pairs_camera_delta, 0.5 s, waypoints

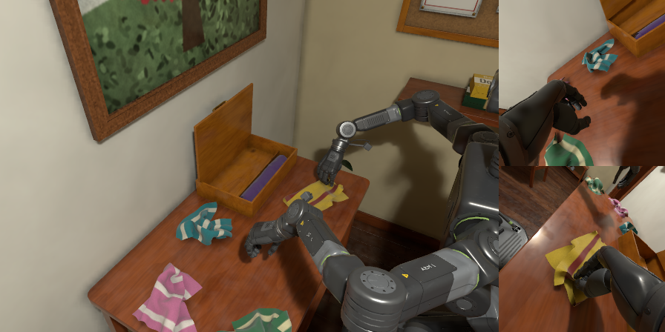R 323 70 1458, -1 79 62, -59 49 -64, 0, tips 14 36 124, 23 46 124, 3 46 124, -13 47 122, -28 49 109. L 44 243 1063, -1 78 62, 92 25 -30, 21, tips 15 -29 124, 21 -65 125, 4 -65 125, -13 -65 121, -27 -67 110. Camera 982, 0 -78 -62

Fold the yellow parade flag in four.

R: position x=+25 y=-28 z=+36 rotation rx=+0.1 ry=+0.8 rz=+0.7 thumb thumb_x=+4 thumb_y=+20 thumb_z=-7 index index_x=-3 index_y=-9 index_z=-4 middle middle_x=+1 middle_y=-4 middle_z=-3 ring ring_x=+0 ring_y=+1 ring_z=+0 little little_x=+0 little_y=+0 little_z=+0 | L: position x=+0 y=+0 z=+0 grip=+1 thumb thumb_x=+0 thumb_y=+0 thumb_z=+0 index index_x=+0 index_y=+0 index_z=+0 middle middle_x=+0 middle_y=+0 middle_z=+0 ring ring_x=+0 ring_y=+1 ring_z=+1 little little_x=+0 little_y=+0 little_z=+0
